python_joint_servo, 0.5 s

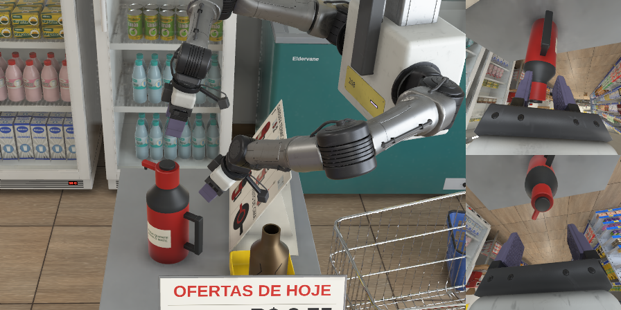R joints 106 15 -104 85 91 -80 85, 593 -24 414, 26 -7 -96, 26 97 0, 78. L joints 100 33 -124 112 -120 33 -133, 524 75 266, 36 -42 -83, 76 65 0, 38. Torso joints 468. Base. Camera 958 1407 1281, -29 -79 -54, -95 32 4
right.servo_j([1.850, 0.253, -1.821, 1.490, 1.584, -1.397, 1.489])
right.gripper.move(0.078)
left.servo_j([1.752, 0.579, -2.158, 1.955, -2.099, 0.580, -2.316])
left.gripper.move(0.038)
torso.move(0.468)
base.move(0.000, 0.000, 0.000)

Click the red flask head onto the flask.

finish()
